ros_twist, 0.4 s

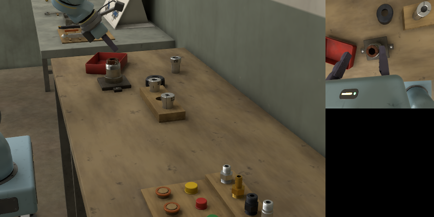R 449 178 127, 61 0 -79, 1 -100 1, 72. Camera 202 -1179 489, 26 89 -38, 96 -28 -1

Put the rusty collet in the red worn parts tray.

twist: {linear: {x: -0.001, y: 0.004, z: -0.017}, angular: {x: 0.00, y: 0.00, z: -0.02}}
gripper: {position: 0.048}
